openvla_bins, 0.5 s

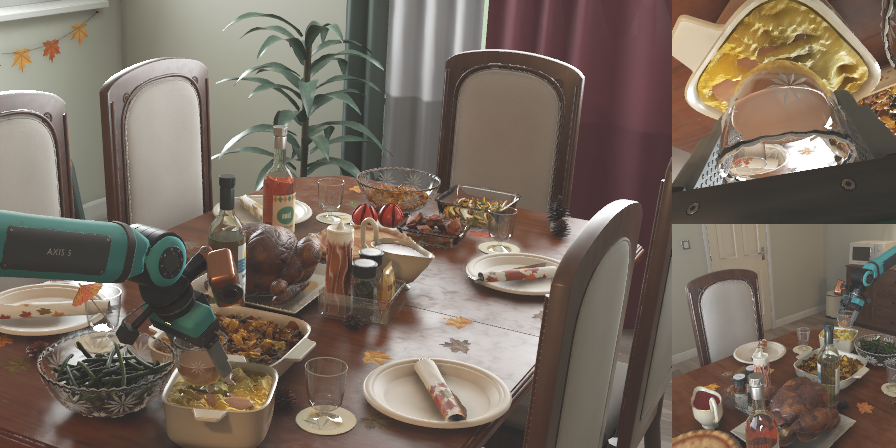R -207 212 1694, 27 74 61, -75 -24 62, 82. Camera 1644, 4 -95 -31

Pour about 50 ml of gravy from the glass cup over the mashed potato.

126 127 124 104 120 148 166
